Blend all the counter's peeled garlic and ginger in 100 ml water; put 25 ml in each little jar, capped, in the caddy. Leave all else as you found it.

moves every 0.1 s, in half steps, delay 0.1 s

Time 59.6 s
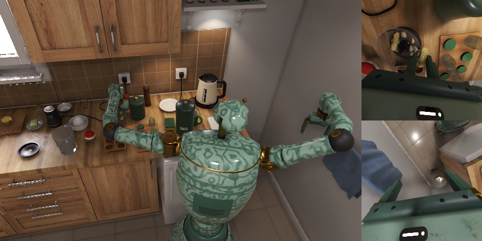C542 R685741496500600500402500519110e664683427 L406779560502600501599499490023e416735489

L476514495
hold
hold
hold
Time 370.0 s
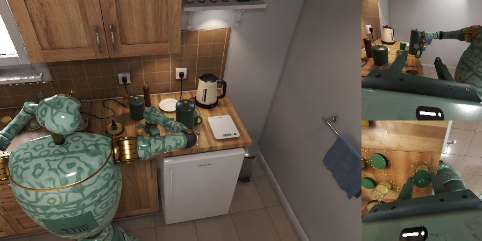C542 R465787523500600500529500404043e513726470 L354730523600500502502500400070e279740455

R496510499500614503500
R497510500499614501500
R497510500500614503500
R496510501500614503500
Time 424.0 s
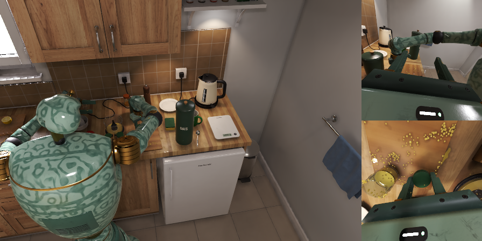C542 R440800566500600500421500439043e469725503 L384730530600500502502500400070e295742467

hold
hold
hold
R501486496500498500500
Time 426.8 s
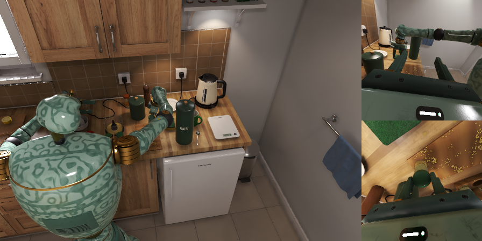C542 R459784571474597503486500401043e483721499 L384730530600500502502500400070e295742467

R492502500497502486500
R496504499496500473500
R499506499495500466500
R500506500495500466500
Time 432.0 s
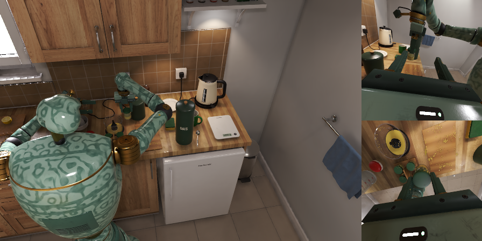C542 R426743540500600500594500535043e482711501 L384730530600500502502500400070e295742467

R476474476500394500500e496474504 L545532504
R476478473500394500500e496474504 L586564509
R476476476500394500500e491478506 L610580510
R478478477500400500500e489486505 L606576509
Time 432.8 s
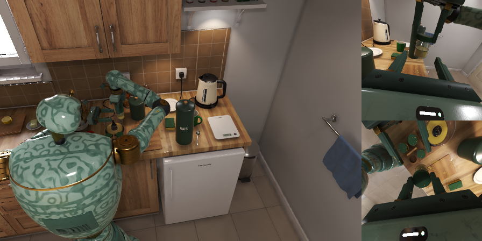C542 R419737533500600500515500599043e480706503 L407747532600500502502500400070e314748470

hold
hold
hold
L528500500
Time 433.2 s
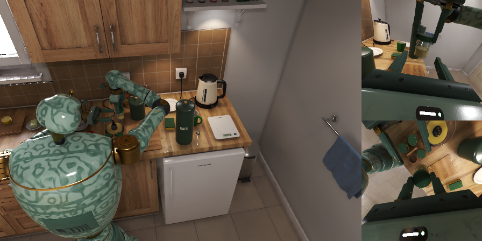C542 R419737533500600500516500599043e480706503 L407747532600500502502500400070e314748470

L557500501
L569500500
L562500498
L548500498
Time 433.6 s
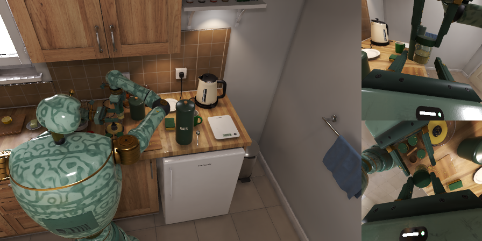C542 R419737533500600500516500599043e480706503 L419747533600500502502500400070e323747473

L537500498
L521498499
hold
hold
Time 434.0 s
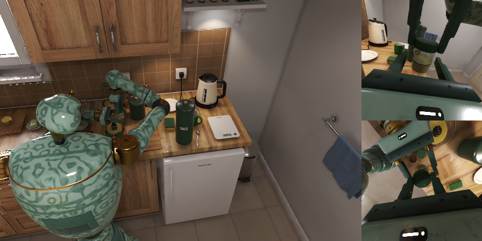C542 R419737533500600500516500599043e480706503 L424747533600500502502500400070e327746473

L499500499
hold
hold
hold
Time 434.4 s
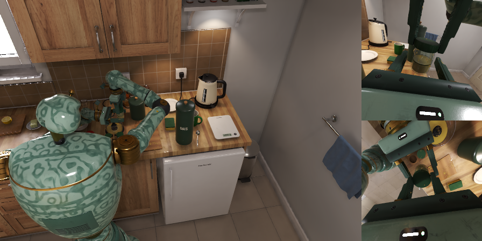C542 R419737533500600500516500599043e480706503 L424747533600500502502500400070e327746473

hold
hold
L499498499500500500460
L500498500500500500460
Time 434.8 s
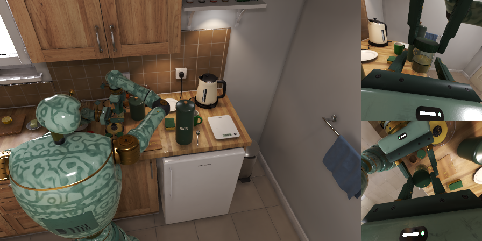C542 R419737533500600500516500599043e480706503 L424747533600500502502500400070e327746473

L500500500500500500460
L500500497500500500460
hold
hold
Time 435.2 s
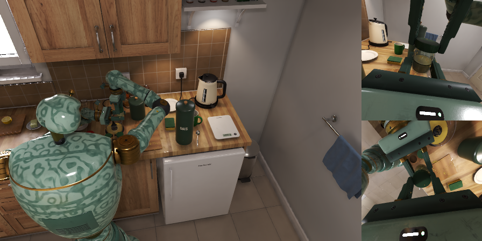C542 R419737533500600499516501599043e480706503 L424747533600500502502500400041e327746473

R500498500501506499500
R500498500501540499500
R500498500500582500500
R503498500501606501500 L501498499
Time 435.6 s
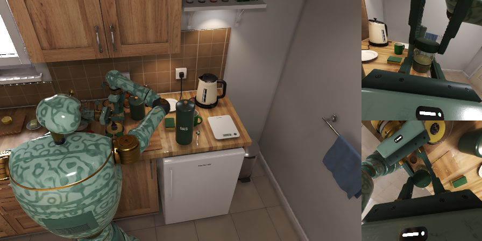C542 R419737533500600499543501590043e480703502 L424747533600500502502500400041e327747473

R503498500501612501500
R501498499500612500500
R500500500500614500500
R500500500500612500500
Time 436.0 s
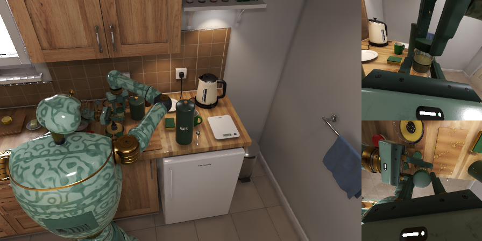C542 R419737533500600499595501531043e482696501 L424747533600500502502500400041e327746473

R501500499500612500500
R501498499501614499500
R500498497501614499500
R499500499501612499500
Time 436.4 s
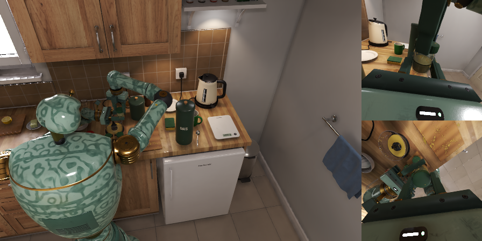C542 R419737533500600499588500452043e482689500 L424747533600500502502500400041e327746473

R499500499501612501500
R500500497501612501500
R500500497503614500500
R499500499501614499500
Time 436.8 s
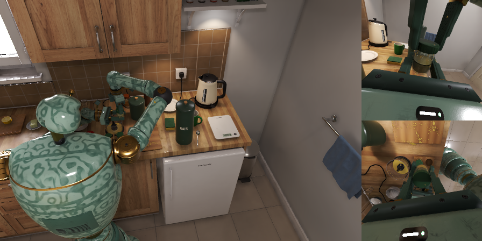C542 R419737533500600500526500403043e482682498 L424747533600500502502501400041e327746473

R499500499500612500500
R499500499501612501500
R500500497501610501500
R500500497500612500500
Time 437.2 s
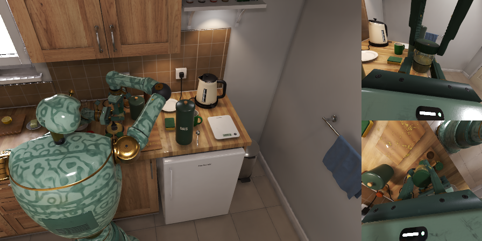C542 R419737533500600500448500414043e481676496 L424747533600500502502501400041e327746473

R499500499500612500500
R499500499500614500500
R499500499501612501500e490476493
R499500499501612501500e497492497
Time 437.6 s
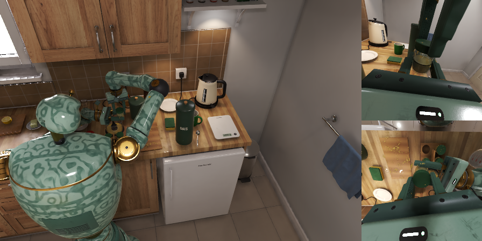C542 R419737533500600500402500478043e478670494 L424747533600500502502500400041e327746473

R500500500501612501500e499502501
R500502500501614501500e497498500
R500500500501616501500e499496499
R500500500501616501500
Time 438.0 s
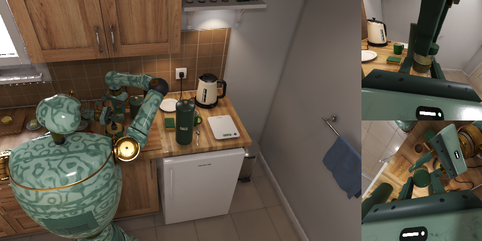C542 R419737533500600500416500554043e478669494 L424747533600500500500500400042e328746474

R500500500500612500500
R500500500500574500500
R500500500500536500500
R500500500
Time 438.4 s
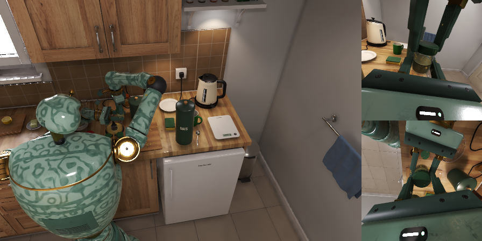C542 R419738533500600500455501589043e476665493 L423747533600500500500500400041e327746474

hold
hold
hold
hold
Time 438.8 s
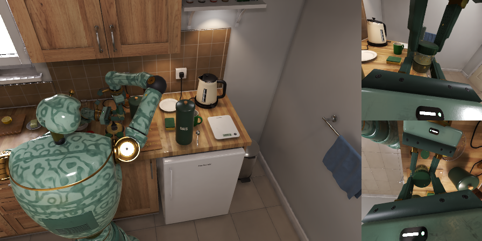C542 R419738533500600499455501589043e476665493 L424747533600500501501500400041e327746474

hold
hold
hold
hold
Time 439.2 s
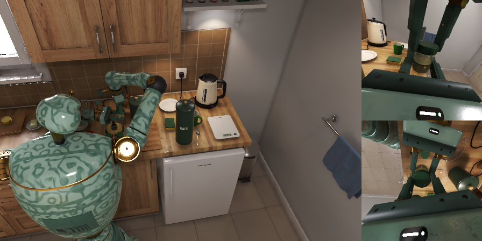C542 R419738533500600499455501589043e476665493 L424747533600500501501500400041e327746474

hold
L501500501500498500529
hold
hold
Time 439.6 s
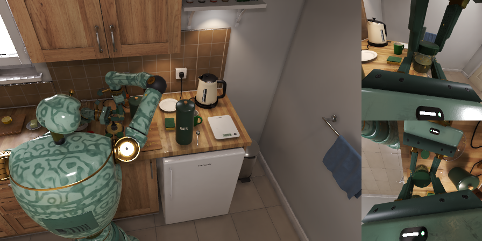C542 R419738533500600499456501590043e476665493 L424747533600500501501500400070e328746474

L500500497
L499500499500498500500
hold
hold
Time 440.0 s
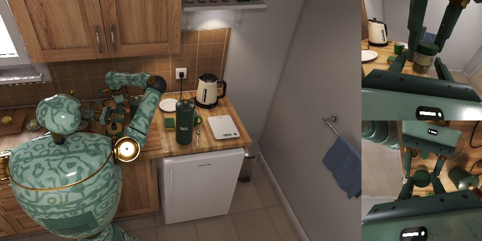C542 R419738533500600500456500590043e476665493 L424747533600500502502500400070e327746473

L469498499
L428496497
R497510494501470501500 L400482497
R496528487500430503500 L398464493
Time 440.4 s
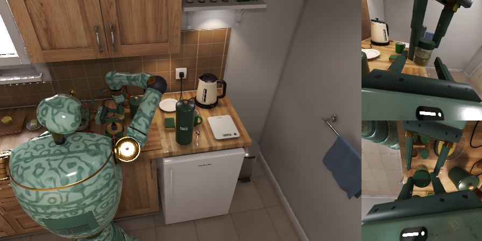C542 R419738533500600500450500586043e477666493 L412746533600500502502500400070e317747472

R500540483501406504500 L404450493
R502544482501400504500 L410444493e430486485
R500542480503398506500 L410440490
R498542480503398506500 L408440489
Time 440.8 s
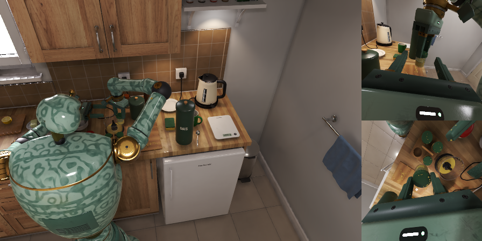C542 R419747530496600500406496533043e483677496 L392735531600501502502500400070e301744468

R499542482506398506500 L434456492
R500542483507398504500 L472478497
R500542483507398504500
R502544482508398506500
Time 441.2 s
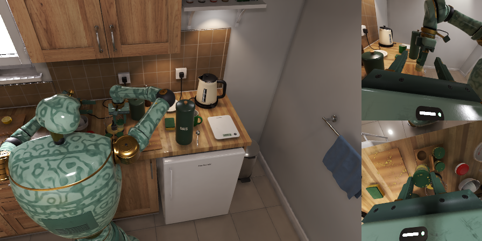C542 R419757526493600499408493462043e487689497 L384730530600500502502500400070e295742467

R499544482508398506500
R498542480510396504500
R497542483511398506500
R499542484513398507500
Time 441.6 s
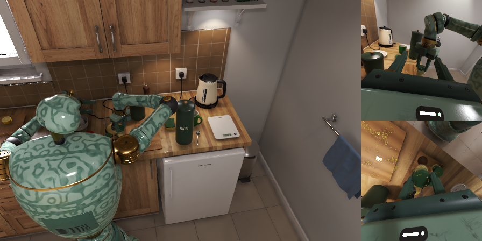C542 R418766522489599499458494409043e490699497 L384730530600500502502500400070e295742467

R500556489511412506500
R499572493508434503500
R499560496507460502500 L499500499
R499526499
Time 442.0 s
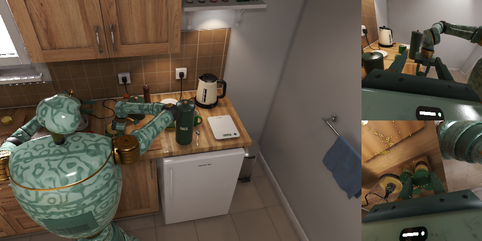C542 R418779521486599499507500400043e491709496 L384730530600500502502500400070e295742467

hold
R501498499
hold
hold
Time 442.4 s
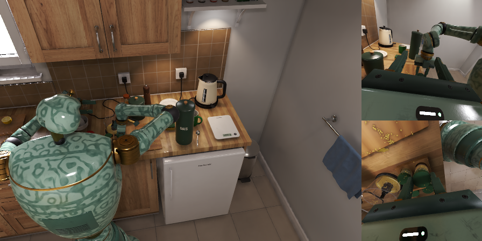C542 R418780521486599499508500400043e492710496 L384730530600500502502500400070e295742467

hold
hold
R493510498499500499500
R486524500500500497500
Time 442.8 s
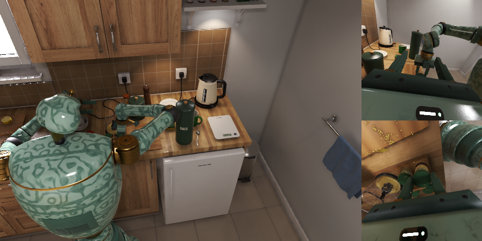C542 R418780521486599499508500400043e491710496 L384730530600500502502500400070e295742467

R489528500
R496522499
R501510499500500497500
R501504499500500492500e489492508
